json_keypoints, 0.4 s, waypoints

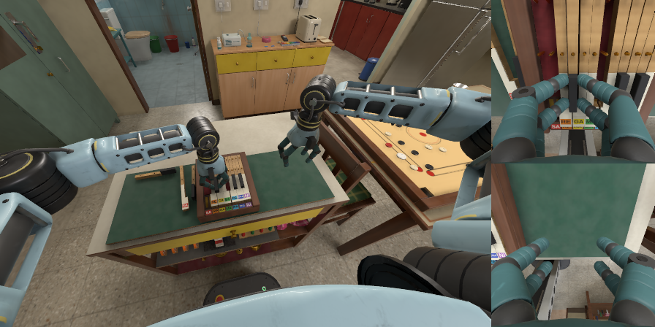R 446 -253 963, 0 0 -100, 0 -100 0, 59, tips 18 -38 131, 19 38 131, -19 38 131, -19 -38 131. L 458 23 885, 1 0 -100, -1 -100 0, 8, tips 19 12 131, 19 -13 131, -19 -12 131, -19 12 131. Base. Camera 129 -17 1375, 62 -13 -78, -20 -98 0
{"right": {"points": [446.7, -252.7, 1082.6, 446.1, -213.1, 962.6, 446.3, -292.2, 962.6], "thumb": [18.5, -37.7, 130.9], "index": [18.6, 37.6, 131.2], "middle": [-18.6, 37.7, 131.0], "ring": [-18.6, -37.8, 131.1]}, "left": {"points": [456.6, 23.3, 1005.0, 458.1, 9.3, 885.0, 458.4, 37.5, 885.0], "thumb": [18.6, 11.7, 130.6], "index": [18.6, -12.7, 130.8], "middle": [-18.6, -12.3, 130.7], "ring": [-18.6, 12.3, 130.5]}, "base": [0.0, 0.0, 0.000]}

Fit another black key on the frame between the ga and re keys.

{"right": {"points": [446.7, -252.7, 1082.6, 446.0, -213.1, 962.5, 446.3, -292.5, 962.6], "thumb": [18.5, -38.0, 130.3], "index": [18.6, 38.0, 131.2], "middle": [-18.6, 37.8, 130.5], "ring": [-18.6, -38.1, 130.7]}, "left": {"points": [458.2, 23.6, 1002.4, 458.5, 13.6, 882.4, 458.7, 33.6, 882.4], "thumb": [18.6, 6.7, 129.6], "index": [18.6, -4.7, 127.8], "middle": [-18.6, -5.3, 128.7], "ring": [-18.6, 5.3, 128.5]}}
